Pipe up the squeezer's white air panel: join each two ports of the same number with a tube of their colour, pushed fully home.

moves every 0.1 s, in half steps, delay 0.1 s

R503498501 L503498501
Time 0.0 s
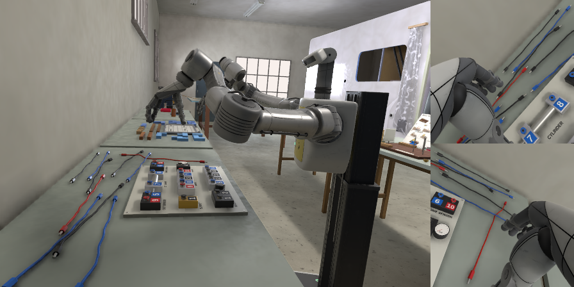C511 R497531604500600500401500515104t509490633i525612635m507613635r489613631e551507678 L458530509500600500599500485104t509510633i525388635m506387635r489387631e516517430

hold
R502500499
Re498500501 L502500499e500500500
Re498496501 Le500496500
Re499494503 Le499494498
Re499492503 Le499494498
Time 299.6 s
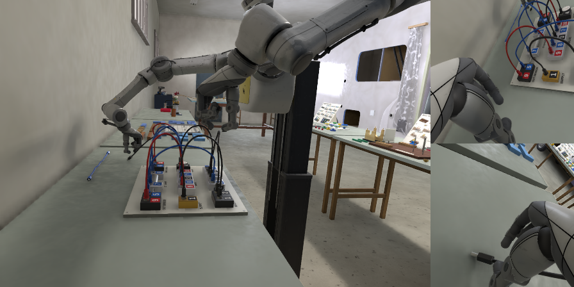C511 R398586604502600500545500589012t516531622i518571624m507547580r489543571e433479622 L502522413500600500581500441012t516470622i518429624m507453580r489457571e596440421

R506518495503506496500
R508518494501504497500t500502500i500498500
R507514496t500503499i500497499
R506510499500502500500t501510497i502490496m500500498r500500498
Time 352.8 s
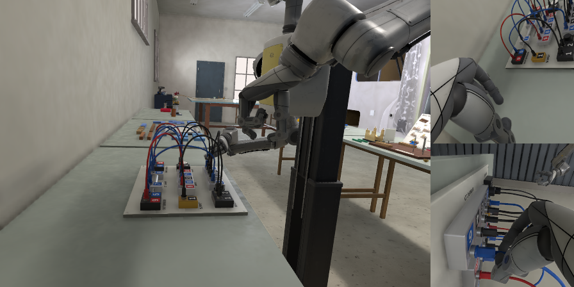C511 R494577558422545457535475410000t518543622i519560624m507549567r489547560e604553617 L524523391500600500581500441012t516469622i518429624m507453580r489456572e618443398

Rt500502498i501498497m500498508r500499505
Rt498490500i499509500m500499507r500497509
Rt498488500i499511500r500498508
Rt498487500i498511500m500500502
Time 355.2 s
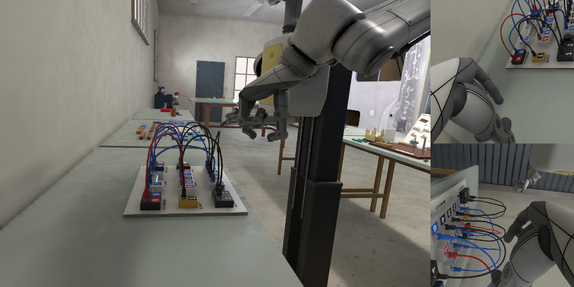C511 R513544596422544456536475410030t514519622i516583623m507547580r489544572e623527637 L524523391500600500581500441012t516469622i518429624m507453580r489456572e618443398

hold
hold
hold
hold
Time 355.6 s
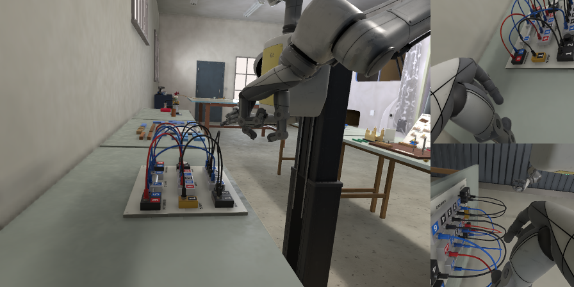C511 R513544596422545457535475410030t514519622i516583623m507547580r489544572e624527637 L524523391500600500581500441012t516469622i518429624m507453580r489456572e618443398

hold
hold
hold
hold
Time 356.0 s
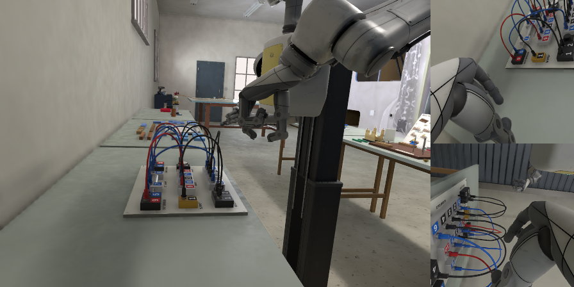C511 R513544596422545457535475410030t514519622i516583623m507547580r489544572e624527637 L524523391500600500581500441012t516469622i518429624m507453580r489456572e618443398

done
